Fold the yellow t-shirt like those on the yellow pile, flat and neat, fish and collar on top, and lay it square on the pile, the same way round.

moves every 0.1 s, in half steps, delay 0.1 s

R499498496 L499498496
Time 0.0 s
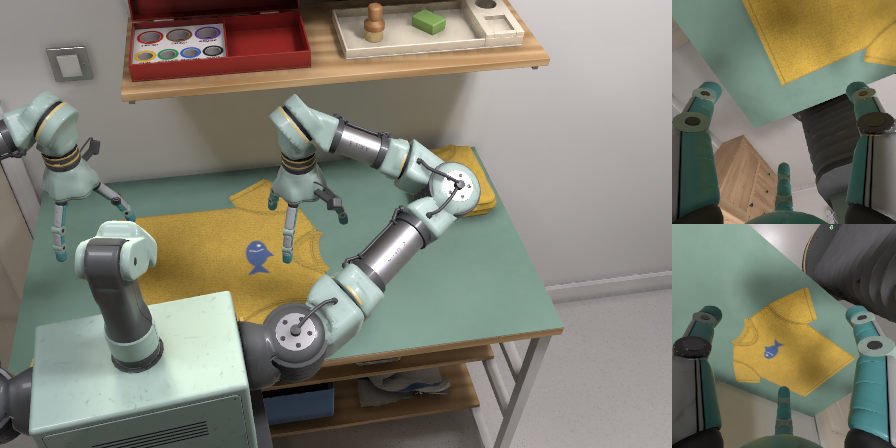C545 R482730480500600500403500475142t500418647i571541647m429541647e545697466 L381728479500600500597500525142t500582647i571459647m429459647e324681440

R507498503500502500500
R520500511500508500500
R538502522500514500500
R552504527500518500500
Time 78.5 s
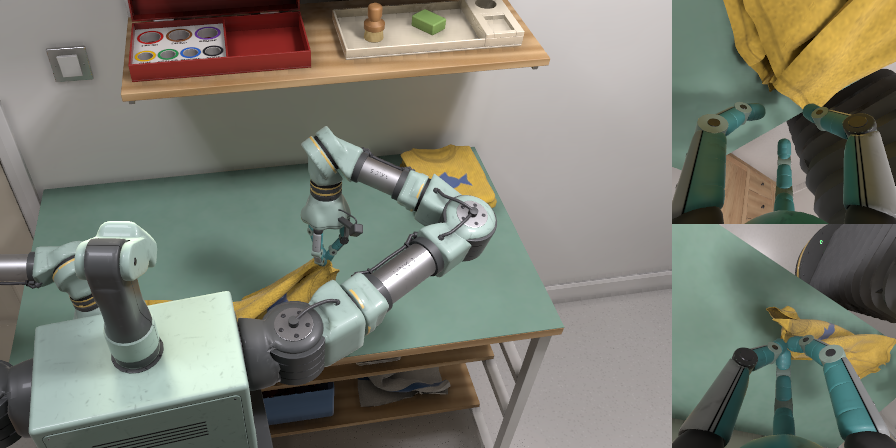C545 R494754484499599485401497485000t500496647i510507647m494503645e554710459 L389789449514598490598488517050t500533647i529484647m471484647e314724439

L490478522513500502500
L490482526511500502500
L492484526511500502500
L494488523511500502500
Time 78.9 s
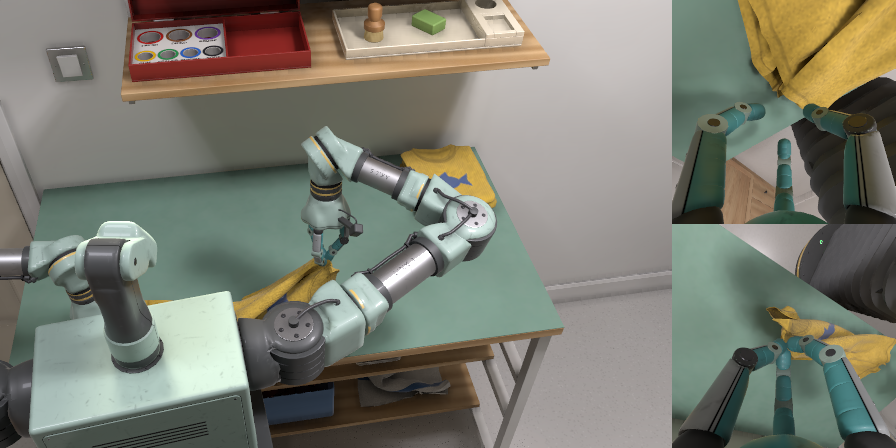C545 R494754484499599485401497485000t500496647i510507647m494503645e554710459 L388786453513599496598488516050t500533647i529484647m471484647e313720439

L495492519510500500500
L496494513506500501500
hold
hold
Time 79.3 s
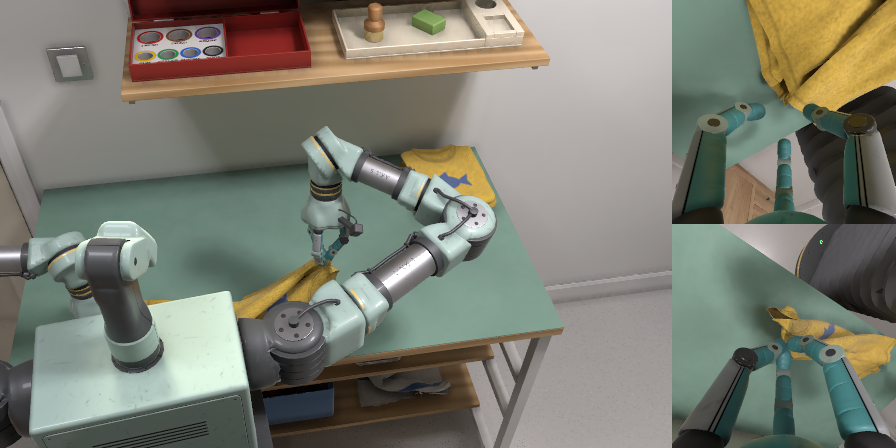C545 R494754484499599485401497485000t500496647i510507647m494503645e554710459 L387785457512599501598488516050t500533647i529484647m471484647e313719439

hold
L509498503500500502500
L518500507
L531502513499500506500
L535504516499500506500
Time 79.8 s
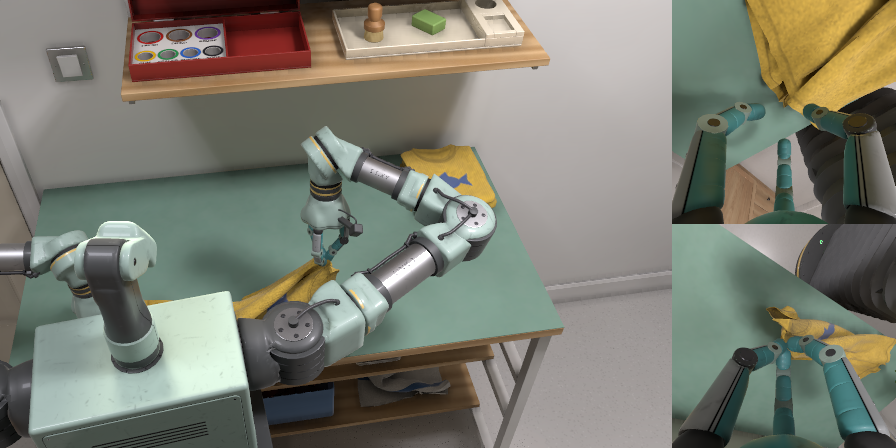C545 R494754484499599485401497485000t500496647i510507647m494503645e554710459 L388785458511599502598489516050t500533647i529484647m471484647e314718440

L540506517499500508500
L538508518499500508500
L533512514499500508500
L526516510499500508500
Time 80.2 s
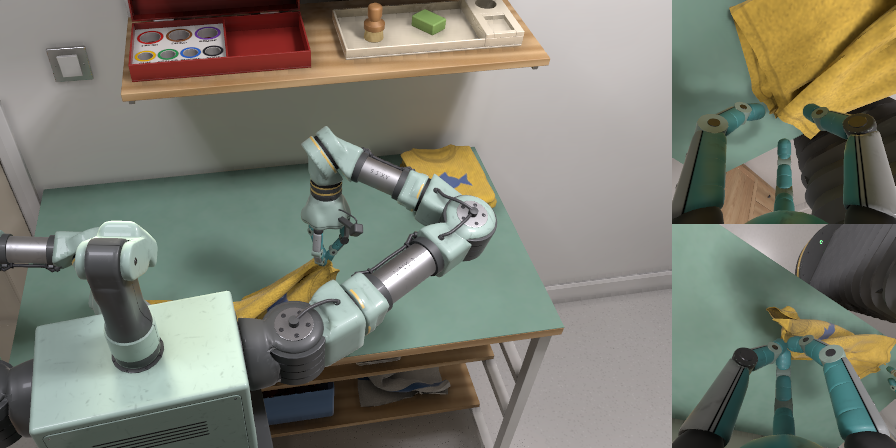C545 R494754484499599485401497485000t500496647i510507647m494503645e554710459 L395786461507600501599493516050t500533647i529484647m471484647e323718447

L519524507
L513530504501500504500
L509536503501500504500
L506536501
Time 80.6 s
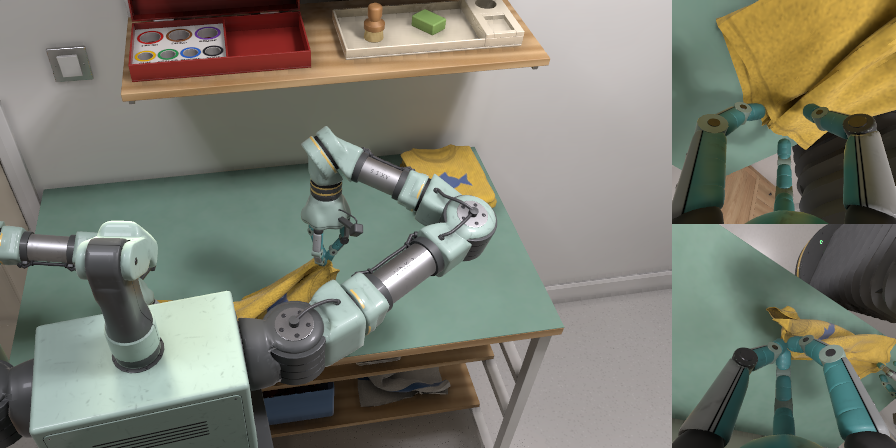C545 R494754484499599485401497485000t500496647i510507647m494503645e554710459 L399790463503600500599497516050t500533647i529484647m471484647e329720452

L504534499501500504500
L502528498
L500518498
L500508498500500500500
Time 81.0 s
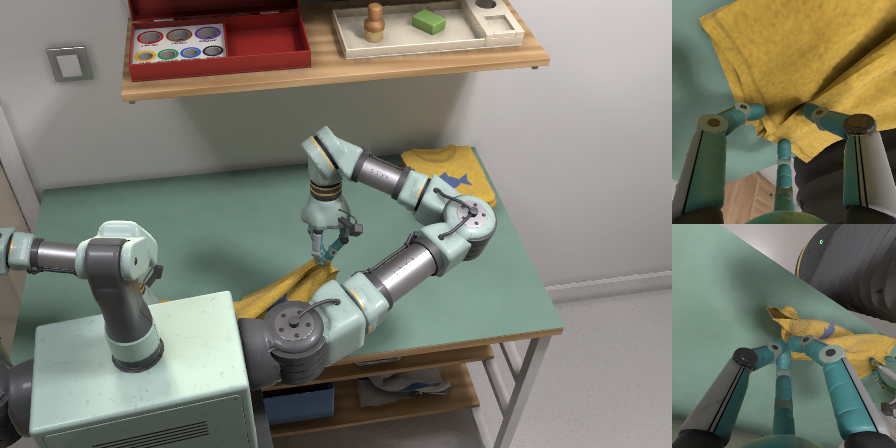C545 R494754484499599485401497485000t500496647i510507647m494503645e554710459 L400797463500600500599500516050t500533647i529484647m471484647e332723453

hold
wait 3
L498500498
L498502498
L498504498
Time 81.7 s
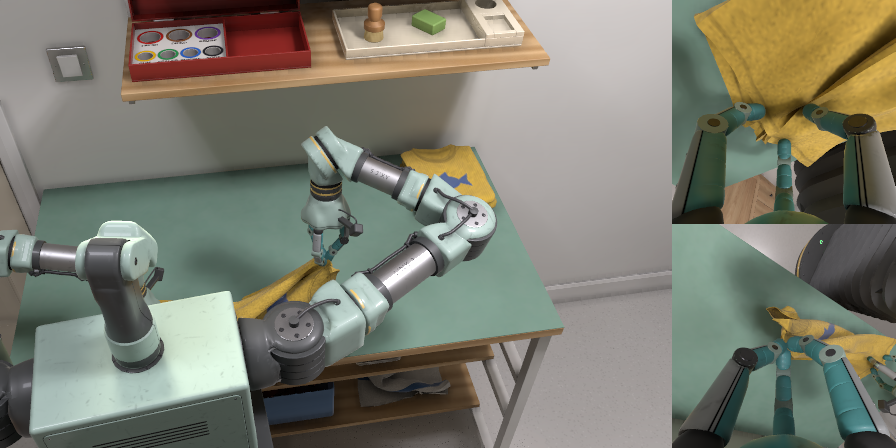C545 R494754484499599485401497485000t500496647i510507647m494503645e554710459 L400798464500600500599500516050t500533647i529484647m471484647e332724453

L499504496
L499504496
L500504498
hold
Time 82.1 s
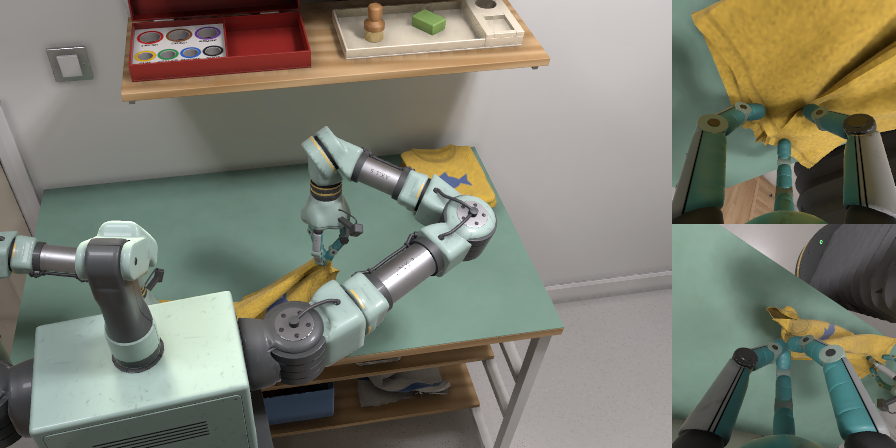C545 R494754484499599485401497485000t500496647i510507647m494503645e554710459 L400799463500600500599500516050t500533647i529484647m472484647e332725453

Lm500499500
hold
L500500498
hold
L500502498m500499499
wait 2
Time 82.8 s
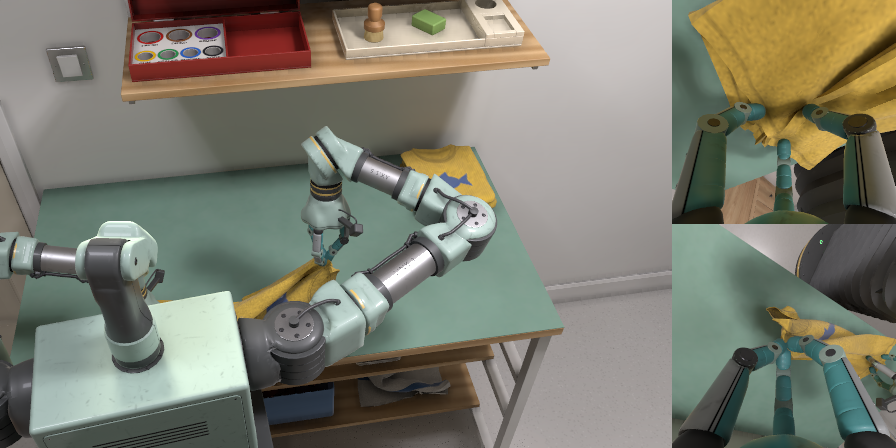C545 R494754484499599485401497485000t500496647i510507647m494503645e554710459 L400799464500600500599500516050t500533647i529484647m472484647e332725453

hold
hold
Lm500500501
hold
hold
hold
Li500499500
Lm499500501
hold
hold
hold
L497500496
Lt500501500
hold
Lm499499500
hold
hold
Li500500499
hold
hold
Li500500501
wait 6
Lt500495500i495503499m504502500
Li495503500
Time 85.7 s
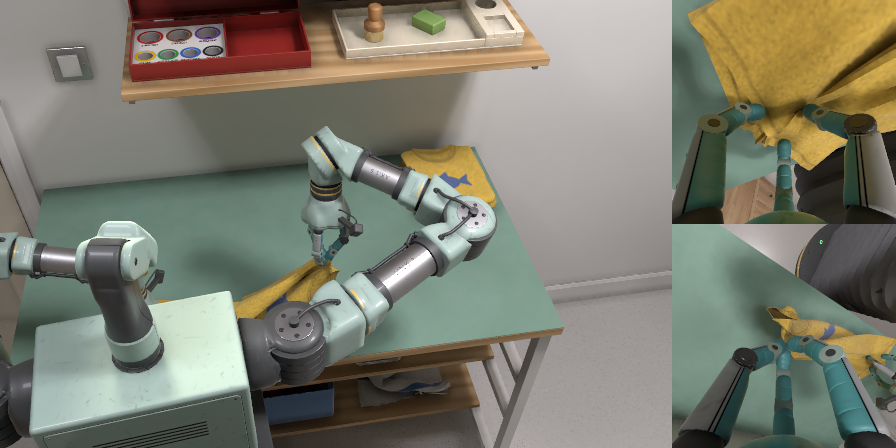C545 R494754484499599485401497485000t500496647i510507647m494503645e554710459 L400800463500600500599500516050t500533646i528483647m472484646e332725453

Lt500495500m504502500
Lt500495500i496503500m504502500
Lt500495500i495503500m504502500
L500502498t500495500i495503500m504503500
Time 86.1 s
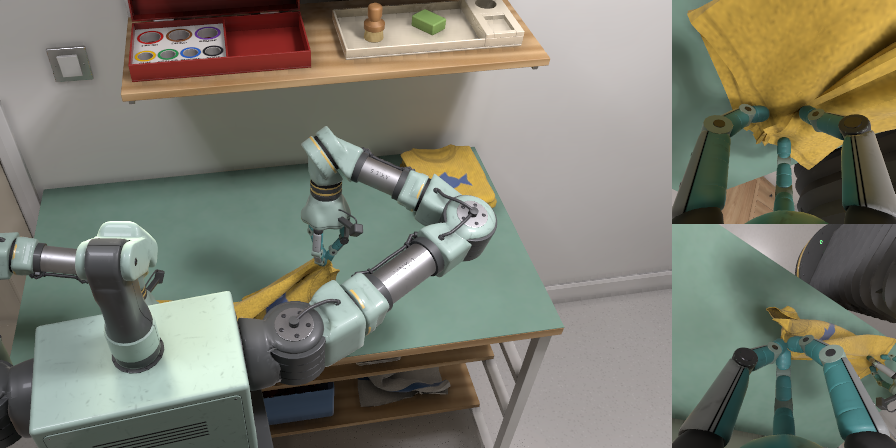C545 R494754484499599485401497485000t500496647i510507647m494503645e554710459 L400800463500600500599500516040t500528647i524486647m474485647e332726453

Lt500495500i495503500m505503500
Lt500495500i495503500m505503500
L498500498t500494500i495503500m505503500
Lt500494500i494503500m505503500
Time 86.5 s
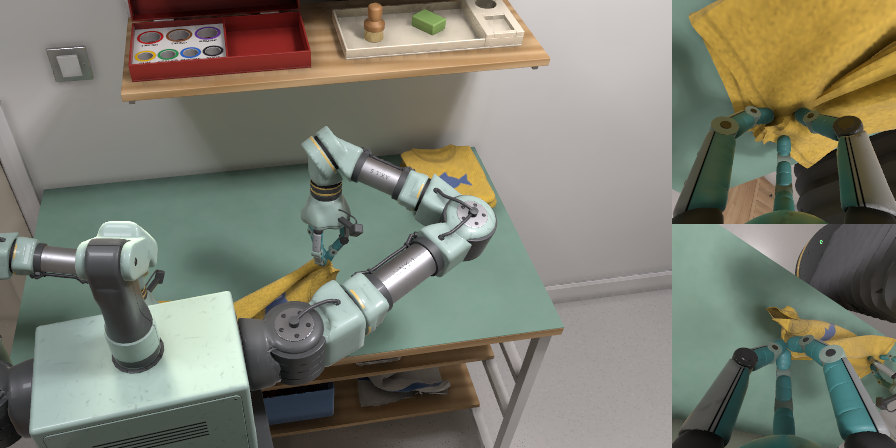C545 R494754484499599485401497485000t500496647i510507647m494503645e554710459 L400800463500600500599500516031t500523647i519489647m477487647e332726453

Lt500494499i494503499m506503499
Lt500494499i494503499m506504499
Lt500494499i494503499m506504499
Lt500494500i495503500
